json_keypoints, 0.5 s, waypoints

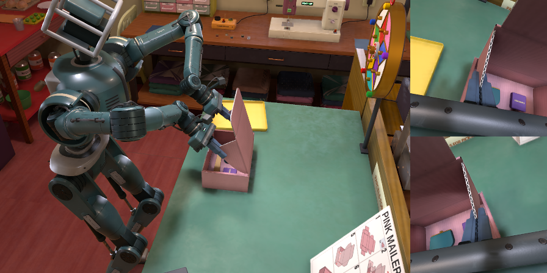R 518 -107 1007, 75 -8 -66, -15 -99 -5, 2. L 521 105 1008, 75 7 -66, 11 -99 3, 2. Base. Camera 658 -1124 1848, -15 78 -60, 98 19 -1
{"right": {"points": [428.3, -97.3, 1086.0, 520.0, -96.3, 1007.7, 516.7, -117.8, 1006.7]}, "left": {"points": [431.4, 97.0, 1087.0, 522.2, 94.1, 1007.8, 519.7, 115.7, 1007.2]}, "base": [0.0, 0.0, 0.000]}

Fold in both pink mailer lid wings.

{"right": {"points": [387.3, -105.0, 1015.0, 499.7, -101.2, 971.8, 498.3, -121.2, 971.2]}, "left": {"points": [388.7, 105.8, 1017.4, 500.4, 98.4, 973.1, 499.9, 118.4, 972.8]}, "base": [0.1, 0.0, 0.000]}
